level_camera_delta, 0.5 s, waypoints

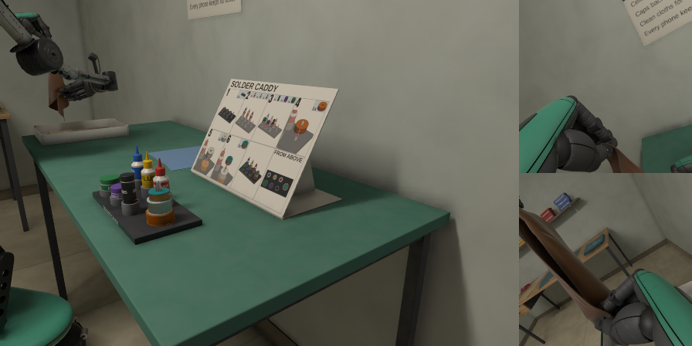R -786 138 1511, -93 28 -25, -27 -1 96, 0, tips 14 42 125, 21 51 126, 3 47 125, -13 47 122, -27 49 110. L -832 -57 1542, 50 80 33, -48 57 -67, 0, tips 11 -44 124, 21 -49 125, 4 -51 127, -12 -47 122, -28 -49 109. Base. Camera 334, 0 30 95, 100 0 0

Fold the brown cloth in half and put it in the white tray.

Rt505536481i498478489m502490494r500500500l500501500 L500500500500500500501t508468482i498520490m501514492l500500500 B500500500
